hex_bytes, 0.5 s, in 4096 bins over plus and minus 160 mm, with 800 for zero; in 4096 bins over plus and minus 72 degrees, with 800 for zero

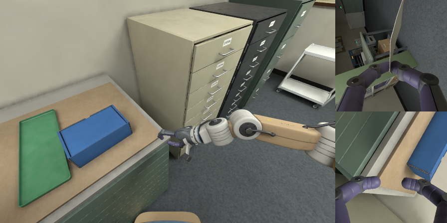R -15 483 298, -74 62 25, -64 -77 1, 29, tips 0 -23 130, 0 23 131. L -547 459 -331, -13 47 -87, 18 88 44, 0, tips 0 6 145, 0 -6 146. Base. Head 0 46. Camera 553, 0 72 70, 100 0 0

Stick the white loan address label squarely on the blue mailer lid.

800800800800800800C3C800800800800800800471B035087415F375EFFF800800800800800800800800800800800
